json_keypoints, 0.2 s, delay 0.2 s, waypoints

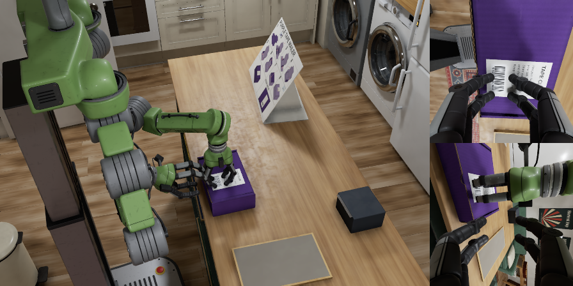R 304 -146 1043, 90 -7 -44, 42 -13 90, 50, tips 18 -33 147, 18 33 147, -18 33 147, -18 -33 147. L 393 -81 953, -2 0 -100, 99 -10 -2, 23, tips 18 20 146, 18 -20 147, -18 -20 147, -18 19 146. Base. Camera 59 -1167 2112, 22 72 -66, 94 -33 -5
{"right": {"points": [196.1, -137.3, 1095.6, 289.0, -141.2, 1012.2, 318.5, -150.5, 1074.4], "thumb": [18.5, -32.9, 146.7], "index": [18.4, 32.7, 146.7], "middle": [-18.4, 32.6, 146.8], "ring": [-18.4, -32.6, 146.5]}, "left": {"points": [395.0, -80.6, 1073.3, 414.8, -82.9, 952.9, 371.6, -78.6, 953.6], "thumb": [18.4, 19.5, 146.0], "index": [18.4, -19.9, 146.6], "middle": [-18.4, -19.6, 146.7], "ring": [-18.4, 19.4, 146.1]}, "base": [0.0, 0.0, 0.000]}

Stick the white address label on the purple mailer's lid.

{"right": {"points": [197.6, -137.9, 1095.8, 290.4, -141.8, 1012.4, 319.9, -150.4, 1074.0], "thumb": [18.5, -32.2, 146.7], "index": [18.4, 32.9, 146.7], "middle": [-18.4, 32.7, 146.7]}, "left": {"points": [398.9, -71.1, 1080.9, 415.9, -73.3, 960.0, 371.3, -68.7, 962.0], "thumb": [18.2, 20.4, 147.1], "index": [18.4, -20.4, 146.6], "middle": [-18.4, -19.2, 146.5], "ring": [-18.4, 20.6, 147.3]}, "base": [-0.3, -0.3, 0.000]}
